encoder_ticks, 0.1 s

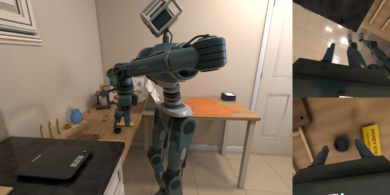R joints 68 35 -117 118 -143 80 132, 339 -157 66, 29 -19 -94, -53 -85 1, 79. L joints 107 66 -113 123 92 -80 36, 371 272 271, -1 0 -100, -35 -94 0, 37. Torso joints 502. Base. Camera 515 830 536, -37 -89 -28, -92 39 -3
2825,2441,714,3395,419,2960,3555,79,3261,2798,764,3450,3091,1133,2453,37,502,0,0,2048

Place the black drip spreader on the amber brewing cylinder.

2815,2435,713,3383,411,2952,3557,79,3261,2798,764,3450,3091,1133,2453,37,502,0,0,2048
